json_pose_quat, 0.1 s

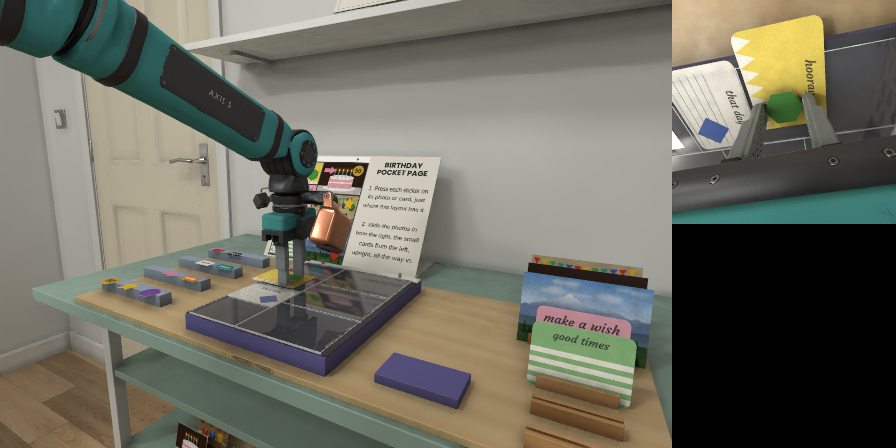R 670 -194 53, 0 0 -100, 97 -23 0, 39. Camera -8 -464 288, 95 26 -19, 26 -97 0
{"arm": {"position": [0.670, -0.194, 0.053], "rotation": [0.001, 0.784, 0.620, 0.001], "gripper": 0.039}}

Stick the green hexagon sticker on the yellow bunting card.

{"arm": {"position": [0.670, -0.194, 0.051], "rotation": [0.000, 0.782, 0.623, 0.001], "gripper": 0.054}}
